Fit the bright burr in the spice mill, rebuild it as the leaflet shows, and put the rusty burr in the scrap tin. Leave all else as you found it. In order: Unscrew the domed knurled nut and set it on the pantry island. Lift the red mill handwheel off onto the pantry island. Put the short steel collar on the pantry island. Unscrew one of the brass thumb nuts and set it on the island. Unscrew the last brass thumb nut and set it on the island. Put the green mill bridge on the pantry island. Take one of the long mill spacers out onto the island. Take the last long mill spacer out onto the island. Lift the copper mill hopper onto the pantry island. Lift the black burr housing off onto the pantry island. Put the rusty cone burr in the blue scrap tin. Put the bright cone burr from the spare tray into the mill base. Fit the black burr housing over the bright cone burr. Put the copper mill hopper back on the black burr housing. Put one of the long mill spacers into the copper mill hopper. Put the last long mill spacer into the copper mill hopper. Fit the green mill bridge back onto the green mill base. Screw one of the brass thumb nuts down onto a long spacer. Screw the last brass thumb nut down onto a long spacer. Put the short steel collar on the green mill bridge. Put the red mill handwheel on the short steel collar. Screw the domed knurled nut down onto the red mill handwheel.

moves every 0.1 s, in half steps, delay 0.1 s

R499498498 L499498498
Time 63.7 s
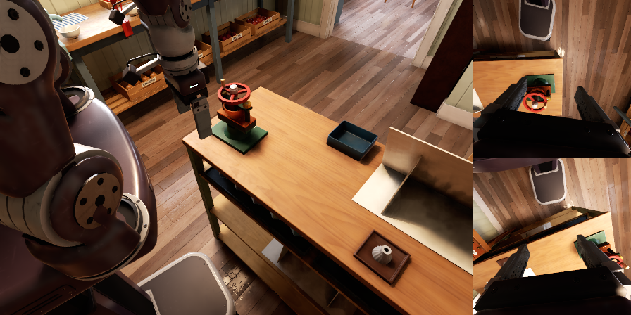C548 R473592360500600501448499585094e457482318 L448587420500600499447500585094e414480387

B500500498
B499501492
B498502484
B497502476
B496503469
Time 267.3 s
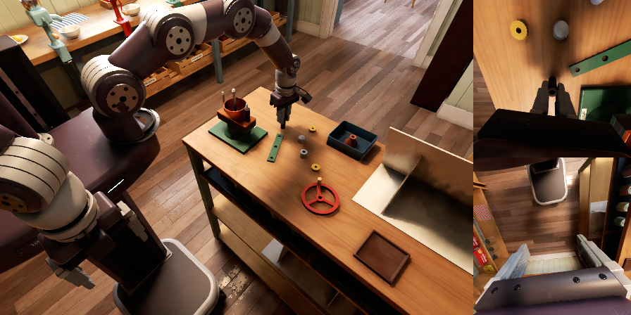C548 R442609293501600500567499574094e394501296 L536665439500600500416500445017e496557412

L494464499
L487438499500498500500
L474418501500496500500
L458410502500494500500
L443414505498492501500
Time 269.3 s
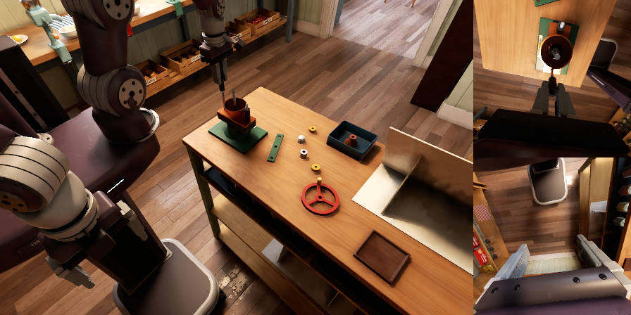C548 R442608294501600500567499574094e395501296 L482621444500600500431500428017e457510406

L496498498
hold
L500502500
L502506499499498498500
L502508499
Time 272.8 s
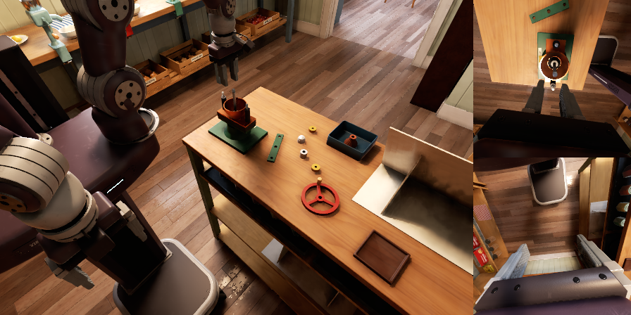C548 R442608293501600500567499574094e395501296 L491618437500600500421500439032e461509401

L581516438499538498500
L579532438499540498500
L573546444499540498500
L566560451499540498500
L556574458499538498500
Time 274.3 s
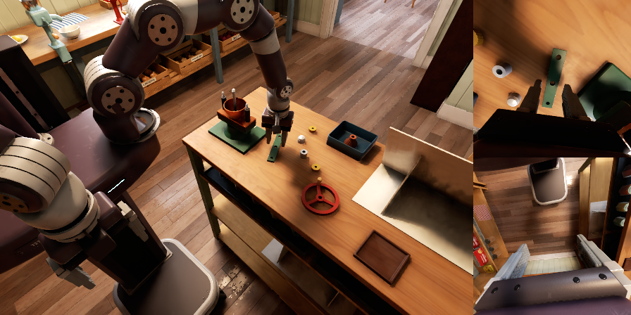C548 R442609293501600500567499574094e394501296 L526667412499600500406499535042e497547399

hold
L499498498
L499506498
L497518499
L498524501
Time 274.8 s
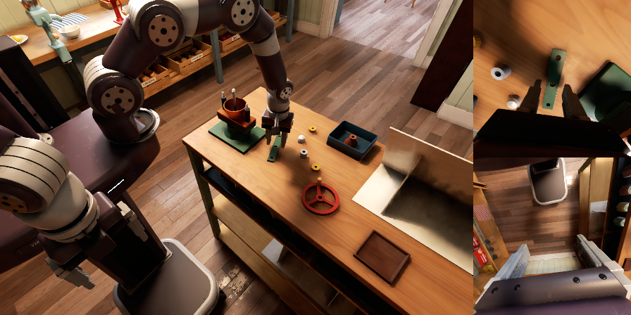C548 R442609293501600500567499574094e395501296 L526668412500600500407500536042e497548399

L497520499
L497512499
L497506499
hold
hold
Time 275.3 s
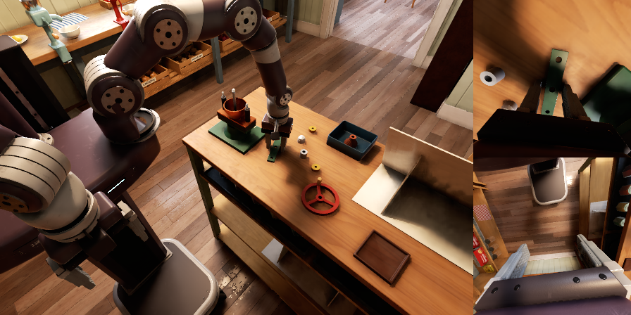C548 R442609293501600500567499574094e395501296 L526673412500600500407500536042e498552399

L497498499502500499460
L497500499502500499460
L499498498499500498463
hold
L497500499500500500500
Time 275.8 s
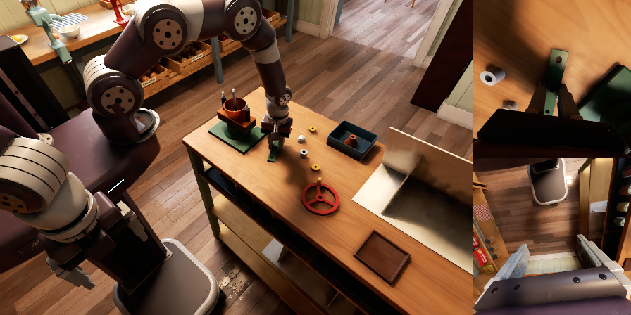C548 R442609293501600500567499574094e395501296 L526673412501600500407501536026e498552399

hold
hold
L497484499
L497466499500498500500
L497438499500490500500
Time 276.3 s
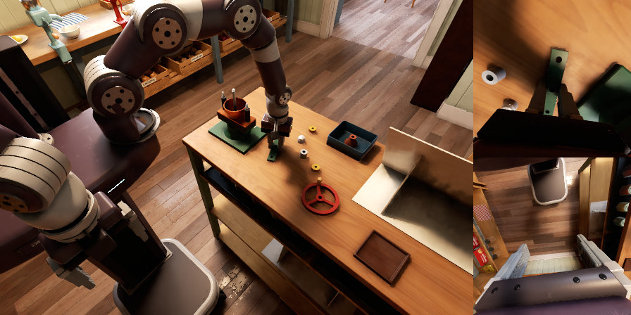C548 R442609293501600500567499574094e395501296 L526671412500600500407500536026e498551399

L496416501500482500500
L492404503500470500500
L487400506498460501500
L482398509498456501500
L477400513498456501500
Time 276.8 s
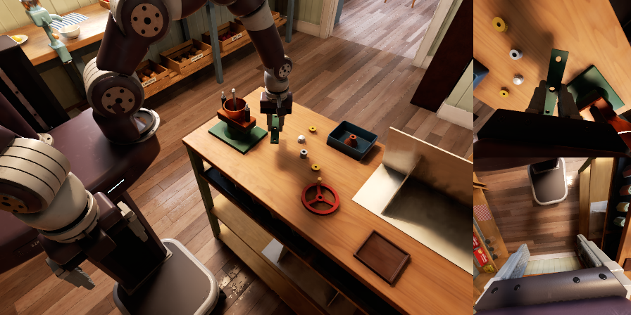C548 R442609293501600500567499574094e395501296 L524647413501600500401501510026e491533397

L471404517500456500500
L463406525500456500500
L451416531498456501500
L438428537498454501500
L427446546501454502500
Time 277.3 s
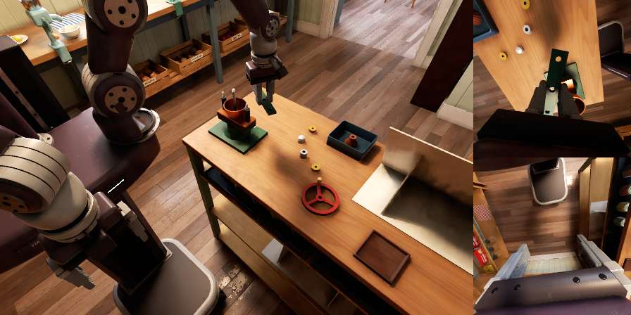C548 R442609293501600500567499574094e395501296 L514624419501600500405501469026e476515395

L421464551501456502500
L421484551501456502500
L426500547501456502500
L447510533501464502500
L471512517500476500500
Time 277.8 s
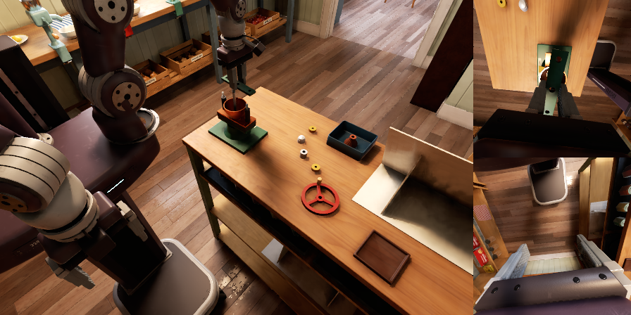C548 R442608294501600500567499574094e395501296 L494618432501600500425501433026e463509398

L486508504500488500500
hold
L499498498
hold
hold
L499500498500498500500
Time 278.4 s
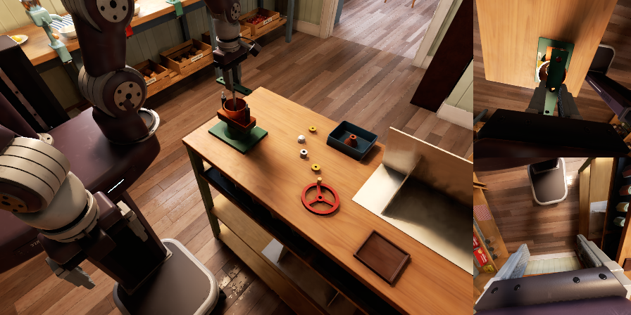C548 R442608293501600500567499574094e395501296 L492620434501600500431500428026e462509400

L499506498
L499508498
L499510498
L499510498
L499512498
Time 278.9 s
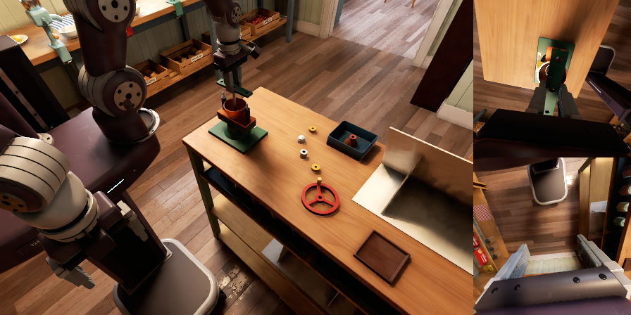C548 R442608294501600500567499574094e395501296 L492622434500600500432500427026e463511401

hold
L499514498
hold
hold
L499502498
L497492499
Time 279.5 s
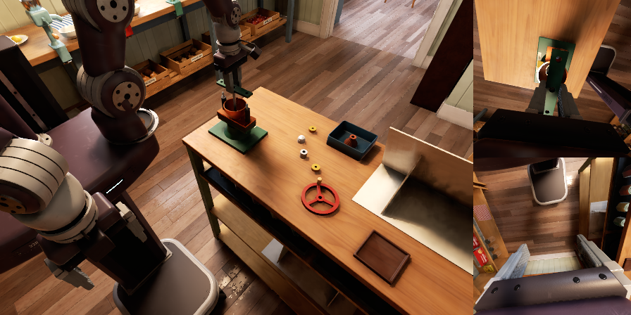C548 R441609293501600500567499574094e395501296 L492622434501600501432501427026e463511402

L497486499
L498482497
L497486495
hold
hold
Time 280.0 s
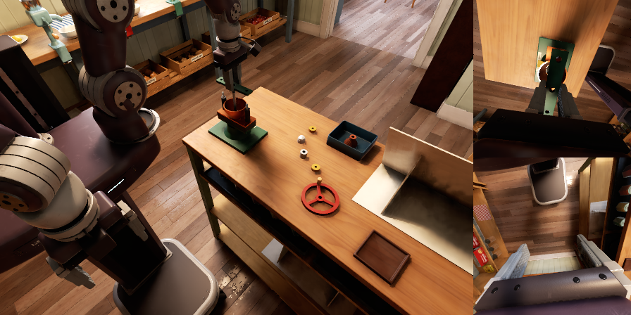C548 R442608293501600500567499574094e394501296 L492620434501600500432500427026e462509400

hold
hold
hold
L497500499
L497506499
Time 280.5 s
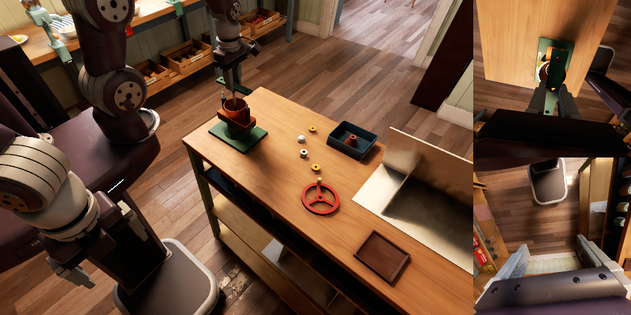C548 R442608294501600500567499574094e395501296 L492620434500600500432500427026e462509400

L499510498
L499510498
L499510498
L499510498
L500506500
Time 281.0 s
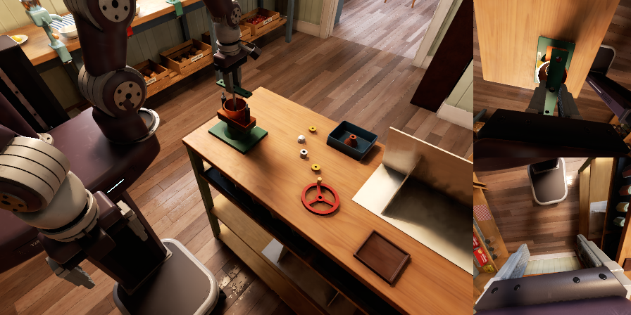C548 R442608294501600500567499574094e395501296 L492624434500600500432500427026e463511402

L499500498
hold
hold
L499514498
L499530498
Re500502500 L501540497e521522524
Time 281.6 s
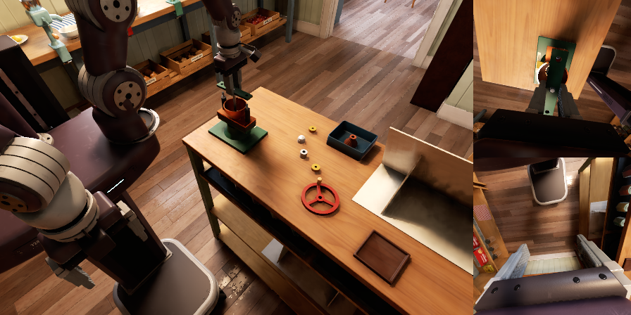C548 R442608293501600500567499574094e395501296 L492626434500600500432500427026e464513403

L501542497
L501534497499500498500
L501522497
L499508498
hold
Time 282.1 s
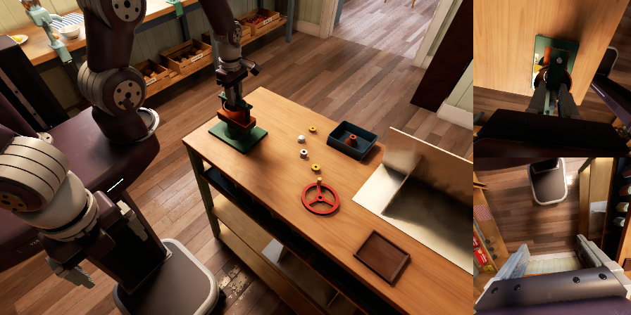C548 R442608294501600500567499574094e394501296 L492636434500600499432500427026e468518408

L501500497
hold
L501502497499500498516
L501500497
L499496498
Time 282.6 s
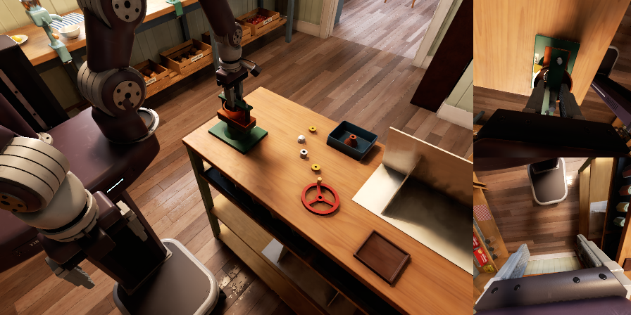C548 R442608294501600500567499574094e394501296 L492636434500600500431500427042e469518408

L497482499
L499468498
L504456492
L516450484
L536464468
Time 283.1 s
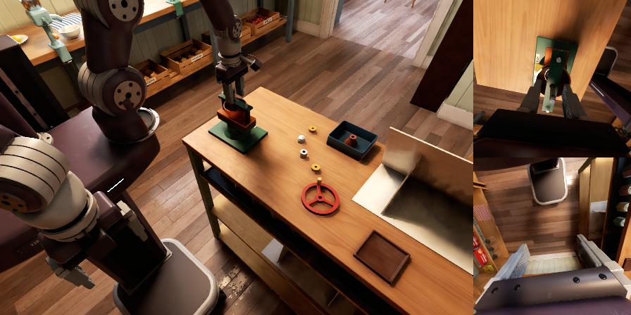C548 R442608294501600500567499574094e394501296 L493630433501600500432500427042e466515405

L555486453
L569506444
L577520439
L577528439
L576532437499502498500
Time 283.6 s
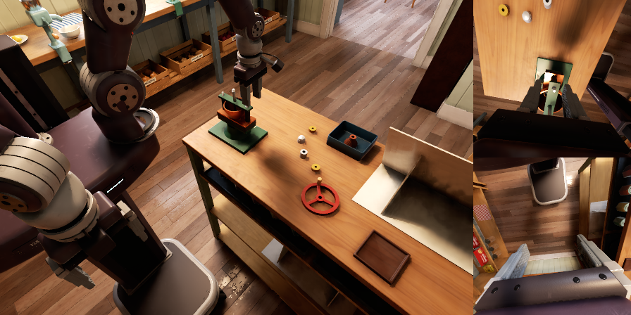C548 R442608293501600500567499574094e394501296 L508628421500600500432500427042e474515398

L574534438
L574534438
L574536438
L572540439
L572544442499502498500
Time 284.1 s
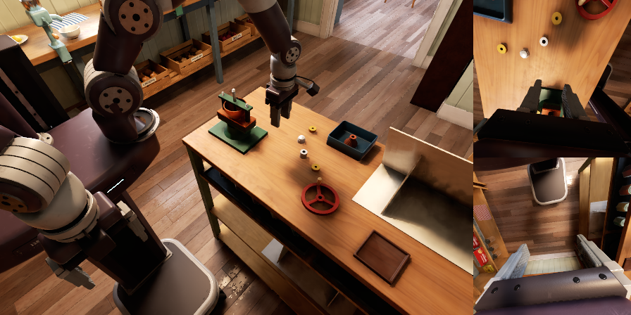C548 R442609293501600500567499574094e394501296 L529638405499600500431500428042e490525390

L572546442
L569552444
L564558448
L554566454
L541568465501502497500
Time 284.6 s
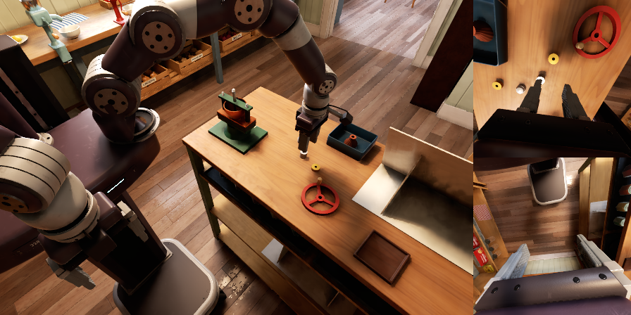C548 R442609293501600500567499574094e394501296 L549652390499600500430499428042e503542382

L524556479
L511538491
L502518499
L498504501
hold
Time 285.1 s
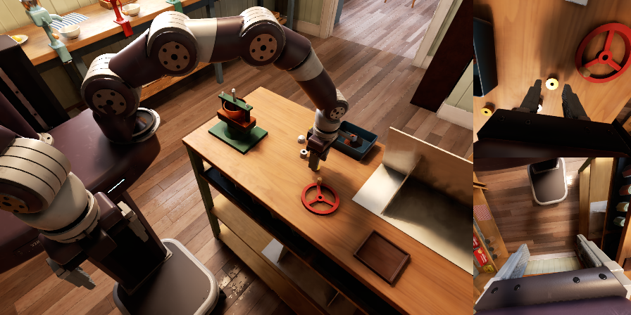C548 R442609293501600500567499574094e394501296 L555665384499600500430500429042e508556378

hold
hold
hold
L496498501
hold
hold
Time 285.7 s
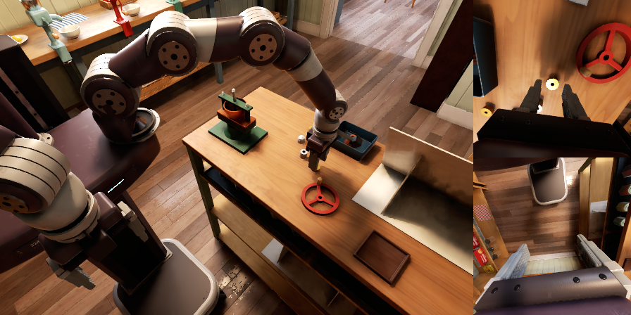C548 R442609293501600500567499574094e394501296 L555665384500600500430500429042e508556379

hold
Re493508500 L496512501
L496526501
L497526499
L499518498
L497512499
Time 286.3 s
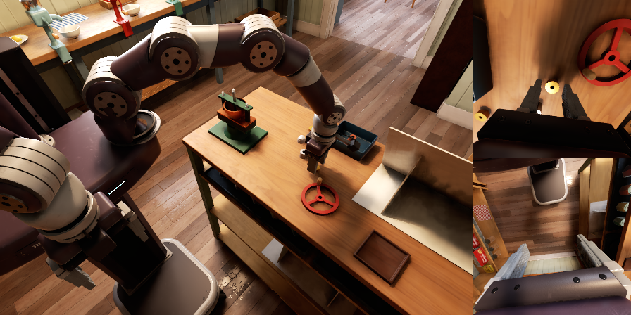C548 R442608293501600500567499574094e393502296 L555669384500600500430500429042e509560379

hold
L497498499
L497498499500500500460
L497498499500500500460
L497498499500500500474
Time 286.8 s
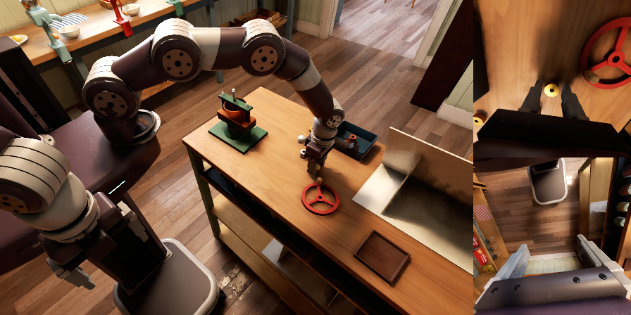C548 R442609293501600500567499574094e393502296 L555671384500600500430500429025e509562379

hold
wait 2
L496482501
L495462503499498498500
L483436511499490498500
L465418523500480500500
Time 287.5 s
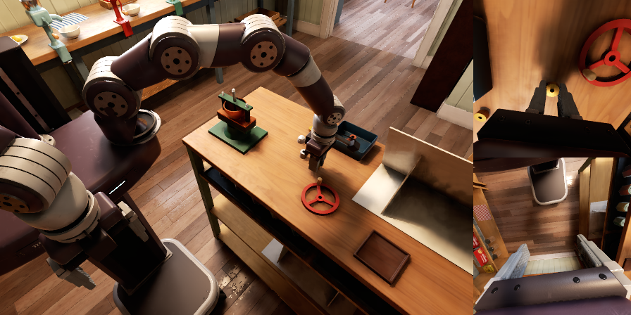C548 R442609293501600500567499574094e393502296 L555668385500600500430500428025e508558379

L450414536501468502500
L436424545499460503500
L428432551499456503500
L424436556499454503500
L424440556499454503500
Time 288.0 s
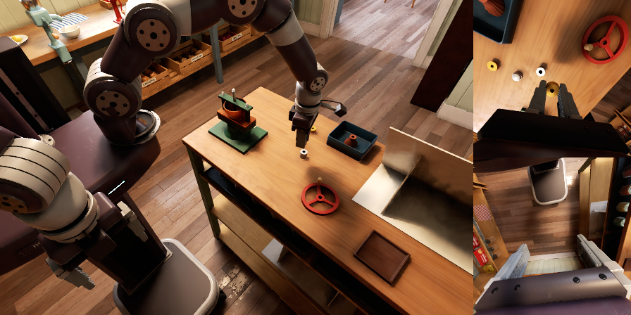C548 R442609293501600500567499574094e393502296 L541647395501600500455500411025e498536385

L423442554501454502500
L420444556501454502500
L418446557499454503500
L419448559499454503500
L419454559501454502500
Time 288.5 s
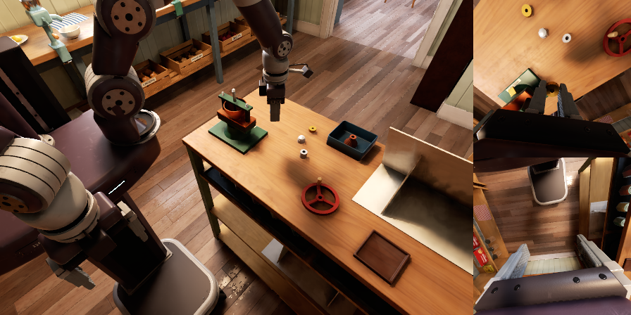C548 R442609293501600500567499574094e393502296 L521632410501600500497500400025e482520392

L423466554501454502500
L433482547499456503500
L456500532499464503500
L477514516501474502500
L492512506503486501500
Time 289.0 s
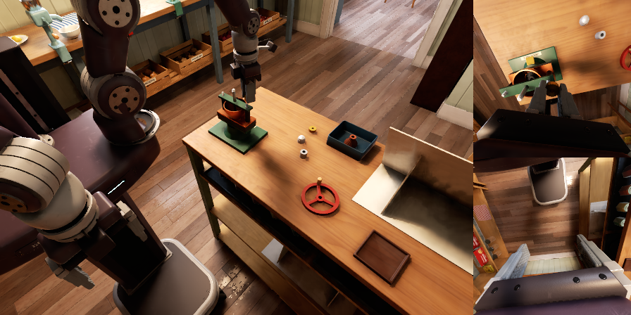C548 R442608293501600500567499574094e393502296 L503626423500600499537499407025e469513397

hold
hold
L497498499500500500500
L497498499
L497500499
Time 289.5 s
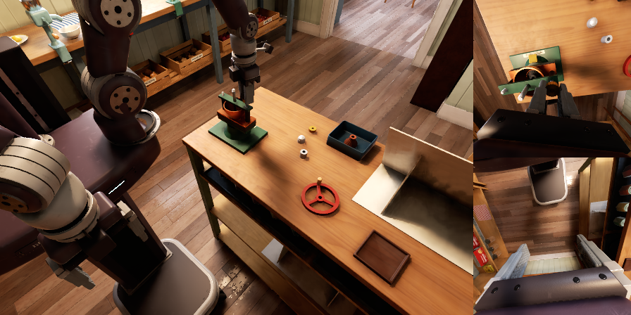C548 R442608293501600500567499574094e393502296 L502627424500600500542500409025e470514398

L497504499498500501500
L497508499
L499510498
L499514498
L497514499
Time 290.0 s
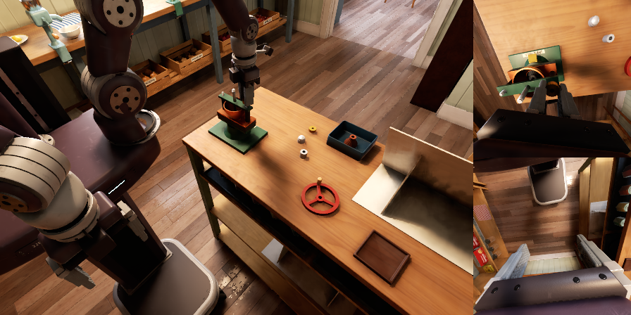C548 R442608294501600500567499574094e393502296 L502629424499600499543500409025e471515399

L497508499
L499502498
hold
hold
L499502498500548500500
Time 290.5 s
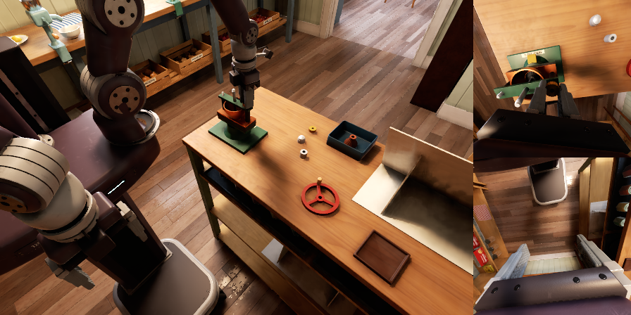C548 R442608293501600500567499574094e393502296 L502631424499600499543500409025e472517400

L497502499500598500500
L497502499500616500500
L497502499500618500500
L497502499502618499500
L497502499502618499500
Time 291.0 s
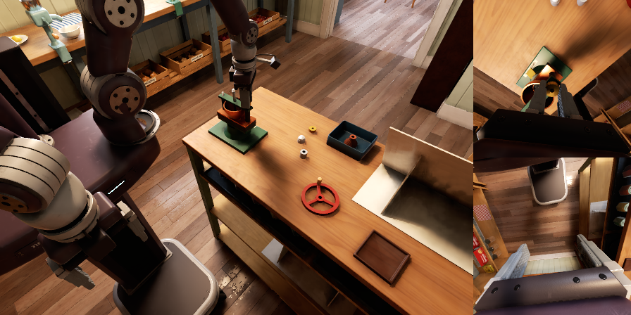C548 R442609293501600500567499574094e393502297 L502631424499600500464499407025e472516400

L497502499501618502500
L498502501501618502500
L500502500503618501500
L500502500503616501500
L500502500500618500500
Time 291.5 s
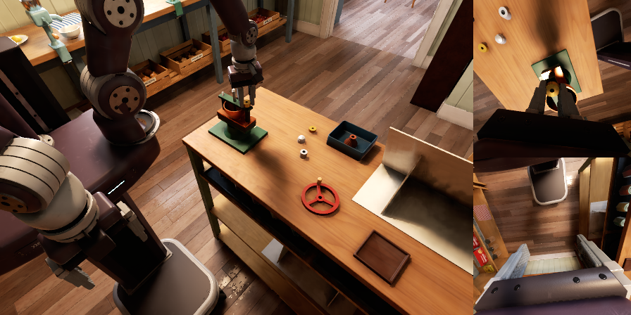C548 R442609293501600500567499574094e393502297 L502631424500600500400500491025e471516400

L500502500500618500500
L500502500503618501500
L500502500503616501500
L500502500503616501500
L500502500503618501500
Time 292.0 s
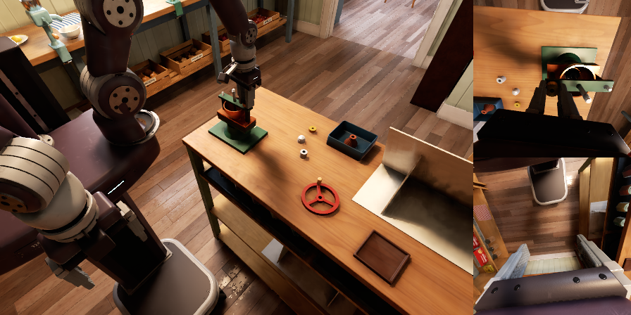C548 R442608293501600500567499574094e393502296 L502631424501600500448500585025e471516400

L500502500503618501500
L500502500503618501500
L499502498503618501500
L499502498503616501500
L499502498503618501500
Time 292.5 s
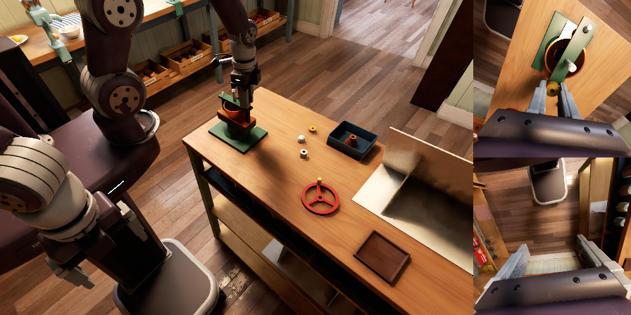C548 R442608294501600500567499574094e393502297 L502632424500600499554501584025e471517400

L499502498502618499500
L499502498502618499500
L499502498502618499500
L499502498502618499500
L499502498502610499500
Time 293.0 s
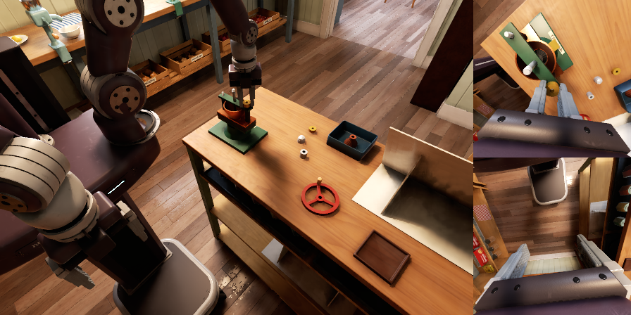C548 R442608293501600500567499574094e393502296 L502632424500600499599500489025e471517400

L499502498502568499500
L499502498502524499500
hold
hold
L499500498500450500515
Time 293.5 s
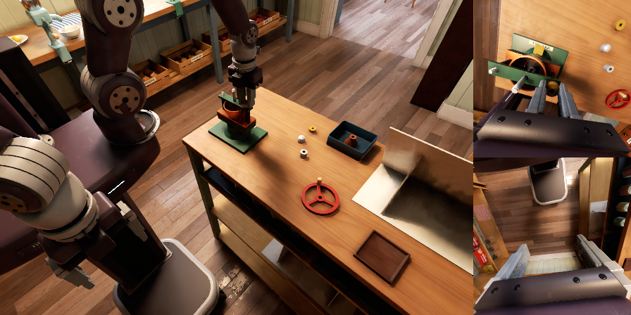C548 R442608293501600500567499574094e393502296 L502632424500600499580500440025e472517400

L497498499500400500513
L497498499501384497500
L499496498501382497500
L499496498500384500500
L497498499500384500500
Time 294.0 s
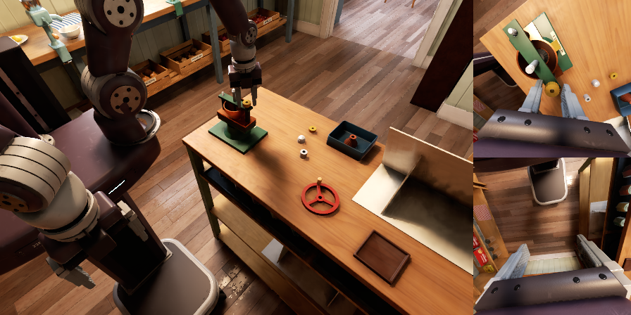C548 R442608294501600500567499574094e393502296 L502632424501600499598499519038e471517400

L499500498500382500500
L499498498499382498500
L499498498499384498500
L497498499500384500500
L497498499498382501500
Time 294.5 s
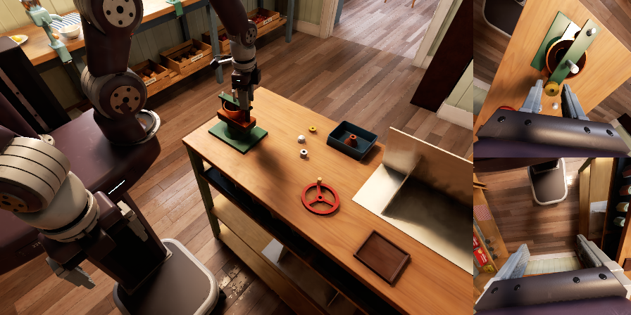C548 R442608293501600500567499574094e393502296 L502632424501600500527500596038e471516400

L499498498499382498500
L499498498499382498500
L499498498499384498500
L497498499500384500500
L497498499500382500500
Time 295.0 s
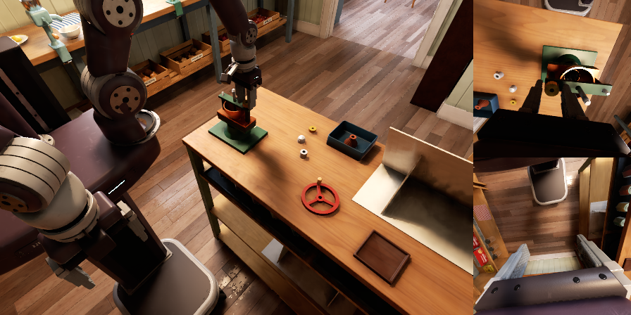C548 R442608293501600500567499574094e393502296 L502632424500600500425500566038e471516400

L499498498499384498500
L499498498499384498500
L499498498500382500500
L499498498500400500462
L499498498500482500500
